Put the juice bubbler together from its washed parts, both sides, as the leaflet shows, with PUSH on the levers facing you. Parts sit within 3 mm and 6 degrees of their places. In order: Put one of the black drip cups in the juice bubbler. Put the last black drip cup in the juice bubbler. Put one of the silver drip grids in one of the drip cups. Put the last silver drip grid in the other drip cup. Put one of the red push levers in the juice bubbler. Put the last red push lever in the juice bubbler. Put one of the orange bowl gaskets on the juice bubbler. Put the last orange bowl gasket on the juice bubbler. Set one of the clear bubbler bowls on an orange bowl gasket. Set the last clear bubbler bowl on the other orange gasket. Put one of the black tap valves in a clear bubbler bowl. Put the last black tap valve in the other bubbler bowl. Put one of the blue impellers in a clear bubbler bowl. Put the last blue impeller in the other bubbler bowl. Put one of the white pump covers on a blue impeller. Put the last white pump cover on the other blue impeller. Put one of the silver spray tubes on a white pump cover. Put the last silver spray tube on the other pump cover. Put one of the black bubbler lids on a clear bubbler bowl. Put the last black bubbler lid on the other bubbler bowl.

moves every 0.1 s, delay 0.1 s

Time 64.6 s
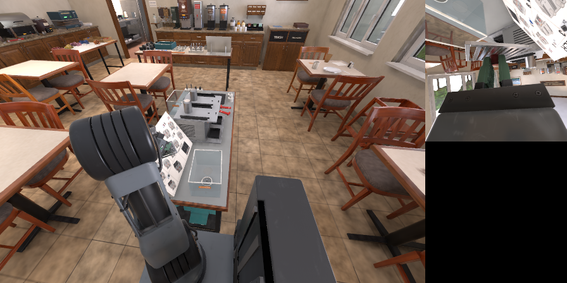C542 R451633384532575557412501548013e464541297 E417543

R532534501498488501500
R523524500498492501500
R512512500499496500500
hold
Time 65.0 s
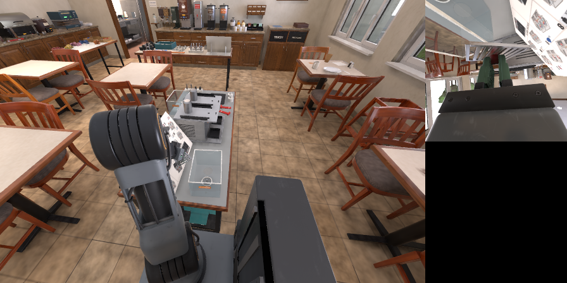C542 R462644384523577559406501535013e467542301 E417543

R500500500500500500500
R500500500
B499500500
B491500501
B477500502
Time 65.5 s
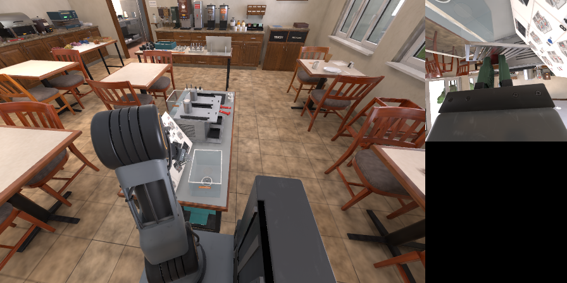C542 R462644384523577559406501535013e468542301 E417543

B461500504
B451500504
B448500505
B452500505
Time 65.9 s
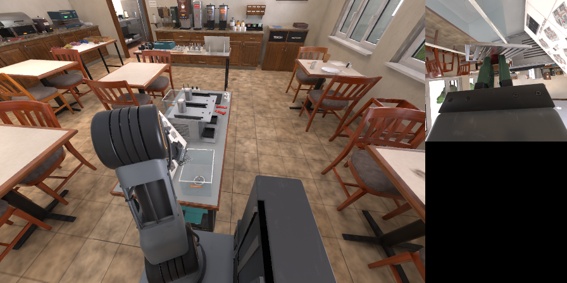C542 R462644384523577559406501535013e470542301 E417543

B462500504
B476500502
B491500502
B497500505
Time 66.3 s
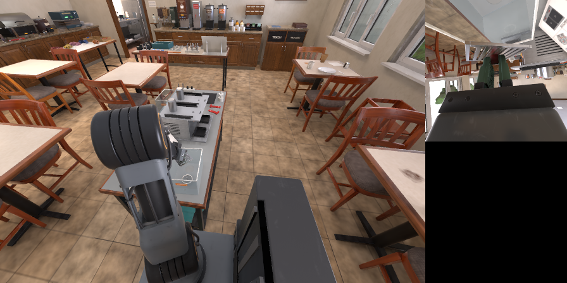C542 R462644384523577559406500535013e467542301 E417543

B496500510
B492500518
B489500526
R499500500 B486499532
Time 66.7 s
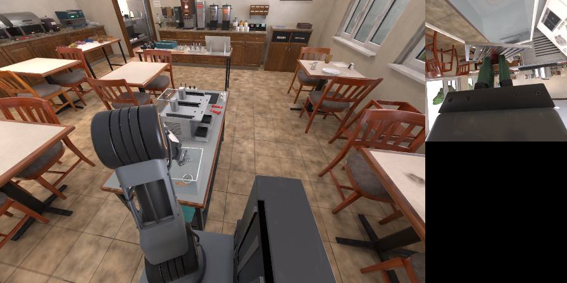C542 R462644384523577559406501535013e467542301 E417543

B484499538
B481499544
B478499550
B475499555
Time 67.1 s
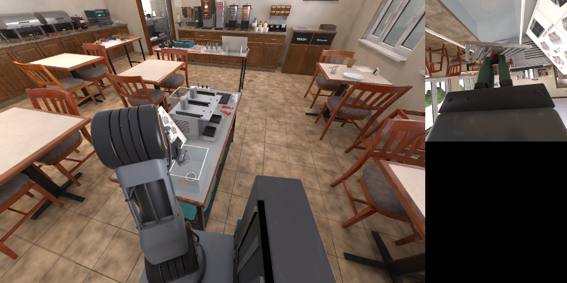C542 R462644384523577559406501535013e467542302 E417543

B473498560
R499500499 B471498565
B470498568
B468498571
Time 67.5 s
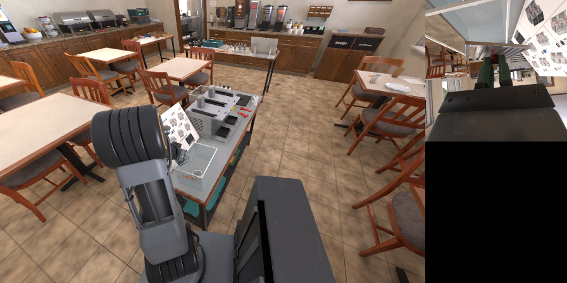C542 R461644384523577559406501535013e468542301 E417543

B466497576
B465497578
R500500500500499500500 B464497580
B463497581
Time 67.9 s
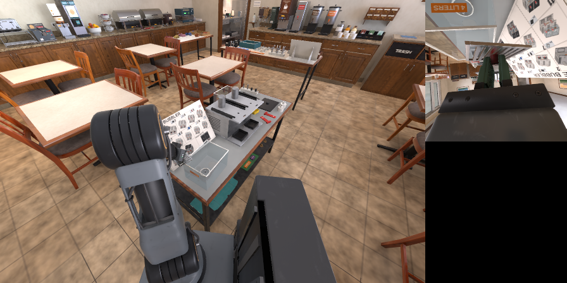C542 R461644384523577559406501535013e467542301 E417543

B463497583
B463497583
B463497583
B462497584
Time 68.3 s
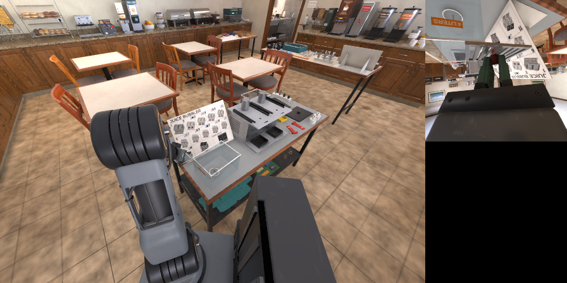C542 R461644384523577559406501535013e468542300 E417543

B463496583
B464497582
B465497578
B466497575
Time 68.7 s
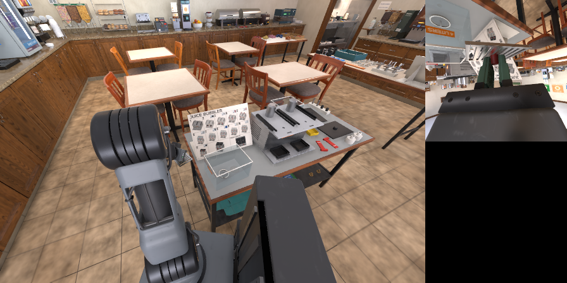C542 R461644384523577559406501535013e468542301 E417543

B467497574
B469497569
B471497564
B473498559
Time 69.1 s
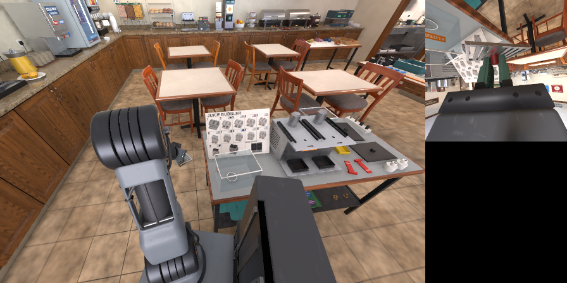C542 R461644384523577559406501535013e468542301 E417543

R500500501 B475498554
B477498551
B479498546
B482498539
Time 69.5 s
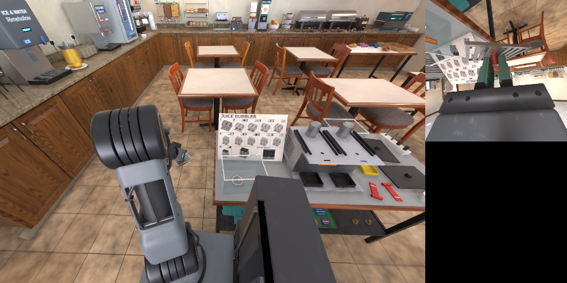C542 R461644384523577559406501535013e468542301 E417543

B485499533
R500500500 B488499526
B491499521
R501499500500501500500 B494499516
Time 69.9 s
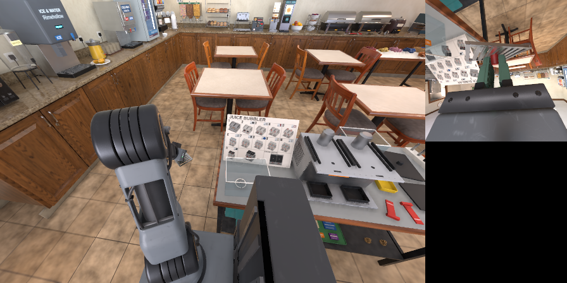C542 R461644384522577559406501535013e467542302 E417543

B497499509
hold
hold
B499500500
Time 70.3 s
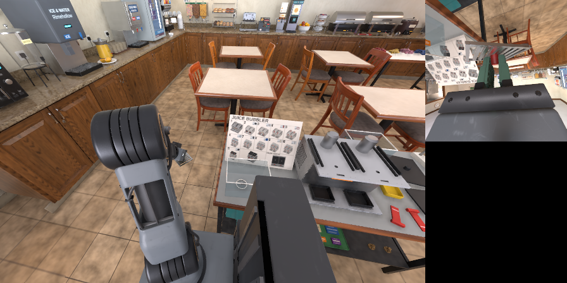C542 R462644384523577559407501535013e467542301 E417543

B496500500
B489500500
B480500499
B471500496
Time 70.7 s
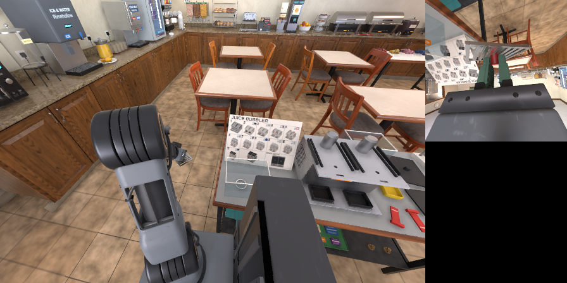C542 R462644384523577559407501536013e469542301 E417543

B463501492
B456501492
B449501493
B443501495
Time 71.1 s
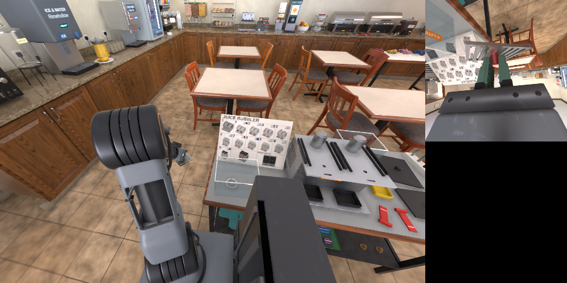C542 R462644384523577559407501535013e470542301 E417543

B438501495
B435501496
B432501496
B430502497
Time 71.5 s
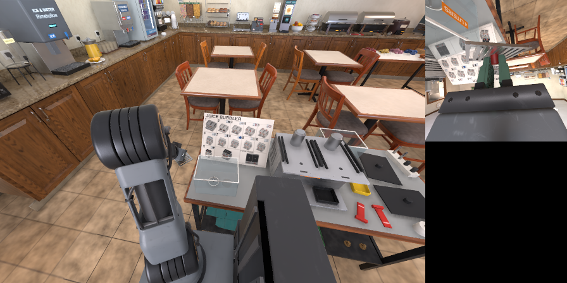C542 R462644384523577559407501535013e471542301 E417543

B429502497
B430501500
B431501501
B433501501
